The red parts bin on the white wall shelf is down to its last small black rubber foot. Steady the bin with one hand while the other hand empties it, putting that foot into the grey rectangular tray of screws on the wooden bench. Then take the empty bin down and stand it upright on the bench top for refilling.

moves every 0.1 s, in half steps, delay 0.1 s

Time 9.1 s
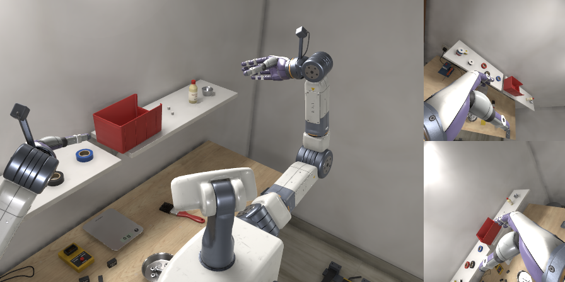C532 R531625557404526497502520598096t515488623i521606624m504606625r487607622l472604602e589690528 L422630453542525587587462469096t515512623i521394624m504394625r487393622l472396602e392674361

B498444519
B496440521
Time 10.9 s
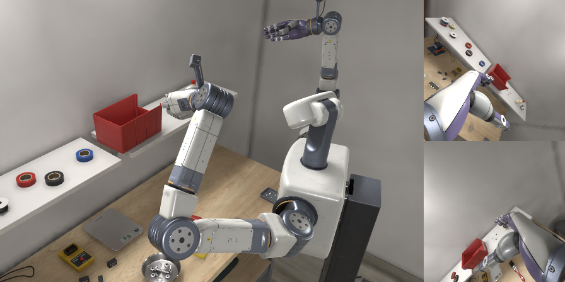C532 R562625650408526470475520595096t515488623i521606624m504606625r487607622l472604602e625690640 L487630520516525596592462495096t515512623i521394624m504394625r487393622l472396602e484674424

B492476509
B494482506
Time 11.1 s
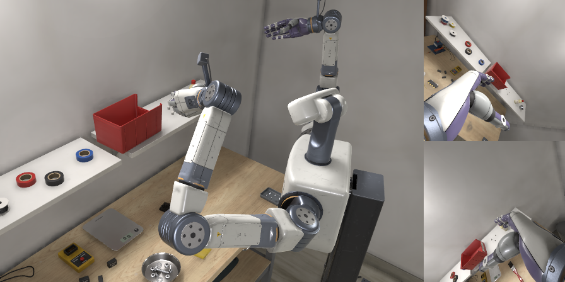C532 R564625656409526468473520594096t515488623i521606624m504606625r487607622l472604602e627690646 L491630524514525596593462497096t515512623i521394624m504394625r487393622l472396602e490674428

B496489504
hold
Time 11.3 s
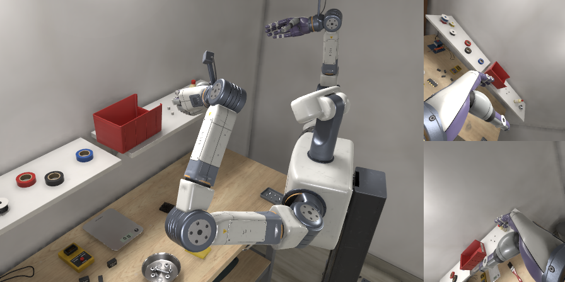C532 R565625659409526467472520594096t515488623i521606624m504606625r487607622l472604602e629690650 L494630527513525596593462497096t515512623i521394624m504394625r487393622l472396602e493674430

hold
hold
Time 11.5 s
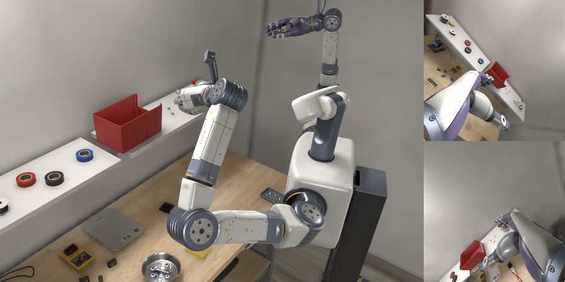C532 R565625659409526467472520594096t515488623i521606624m504606625r487607622l472604602e629690651 L494630527513525596593462498096t515512623i521394624m504394625r487393622l472396602e494674431

hold
hold
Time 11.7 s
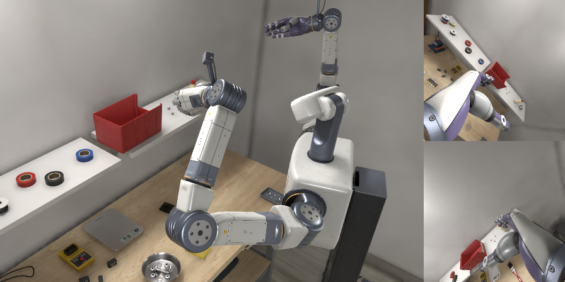C532 R564625658409526467472520594096t515488623i521606624m504606625r487607622l472604602e629690651 L493630526513525596592462498096t515512623i521394624m504394625r487393622l472396602e494674431

hold
hold
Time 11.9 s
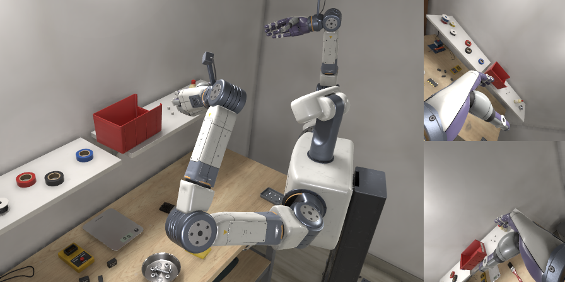C532 R564625658409526467472520594096t515488623i521606624m504606625r487607622l472604602e629690651 L493630526513525596592462497096t515512623i521394624m504394625r487393622l472396602e494674431

hold
hold
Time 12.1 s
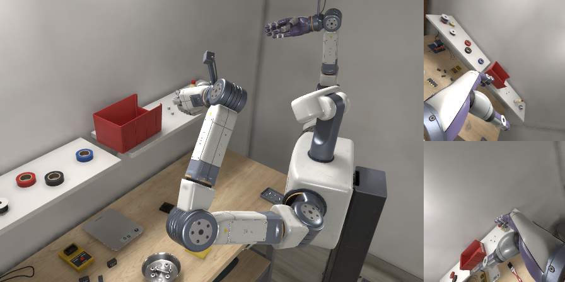C532 R565625659409526467472520594096t515488623i521606624m504606625r487607622l472604602e629690651 L494630527513525596593462498096t515512623i521394624m504394625r487393622l472396602e494674431

hold
Ri499500500m500493500r500499500
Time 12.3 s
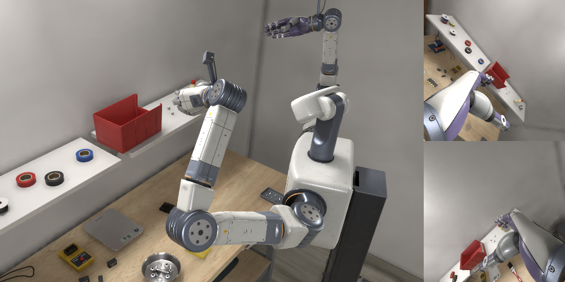C532 R565625658409526467472520594096t515488623i521606624m504606625r487607622l472604602e629690651 L493630526513525596592462498096t515512623i521394624m504394625r487393622l472396602e494674431

Ri497500500m500467494r500480501l501492504
Ri495500500m501445473r501448487l503463506
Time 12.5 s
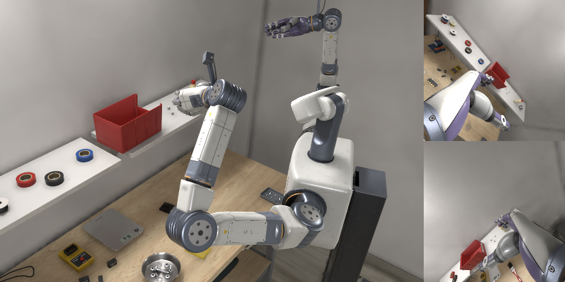C532 R565625658409526467472520594096t515488623i521606624m504601625r487605622l472604602e629690651 L493630526513525596592462498096t515512623i521394624m504394625r487393622l472396602e494674431

Ri495500500m502450457r502438457l507439486
Rm502473461r502459447l506447460
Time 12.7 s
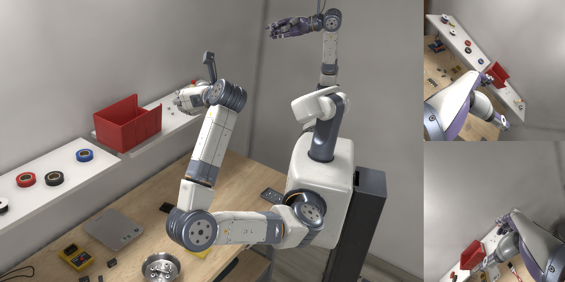C532 R565625659409526467472520594079t515488623i517605624m504559609r488567616l474579609e629690651 L493630526513525596593462498096t515512623i521394624m504394625r487393622l472396602e494674431

Rr502487461l505474456
Rm500498493r501499488
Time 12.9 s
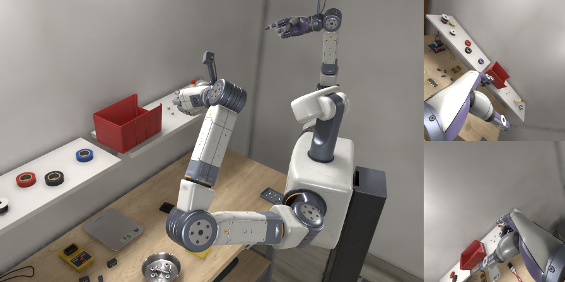C532 R565625658409526467472520594072t515488623i515605624m506545585r489541583l478543589e629690651 L493630526513525596592462498096t515512623i521394624m504394625r487393622l472396602e494674431

Rm500499495r500500498
Rr500500498
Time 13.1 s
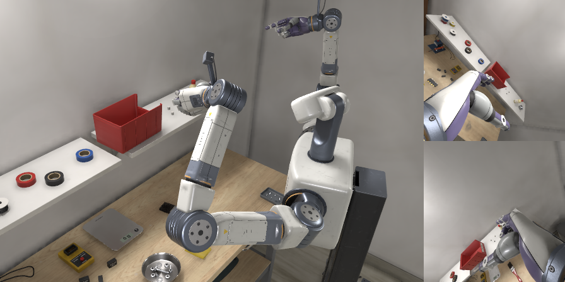C532 R565625658409526467472520594072t515488623i515605624m506544578r490540569l479538564e629690651 L493630526513525596592462498096t515512623i521394624m504394625r487393622l472396602e494674431

Rl500500498
hold
